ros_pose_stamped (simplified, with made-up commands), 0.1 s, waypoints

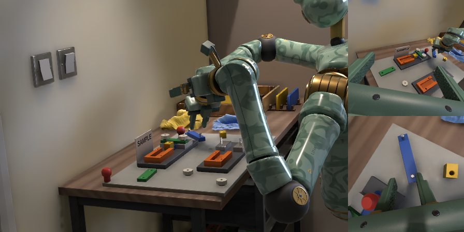R 602 -164 924, 37 -40 -84, -73 -68 0, 35. L 423 294 1134, 76 -60 -27, -62 -78 0, 110. Base. Camera -116 1630 1394, 40 -89 -22, -92 -40 -7
right_pose: {position: {x: 0.6017, y: -0.1638, z: 0.9242}, orientation: {x: 0.879, y: -0.384, z: 0.260, w: 0.113}}
right_gripper: {position: 0.0347}
left_pose: {position: {x: 0.4232, y: 0.2938, z: 1.1345}, orientation: {x: 0.752, y: -0.263, z: 0.571, w: 0.197}}
left_gripper: {position: 0.1100}
base: {forward: 0.0000, left: 0.0000, turn_left: 0.000}

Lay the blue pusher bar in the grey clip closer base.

right_pose: {position: {x: 0.5999, y: -0.1646, z: 0.9202}, orientation: {x: 0.878, y: -0.386, z: 0.258, w: 0.112}}
left_pose: {position: {x: 0.4230, y: 0.2936, z: 1.1345}, orientation: {x: 0.752, y: -0.263, z: 0.572, w: 0.197}}
base: {forward: 0.0003, left: 0.0004, turn_left: 0.000}
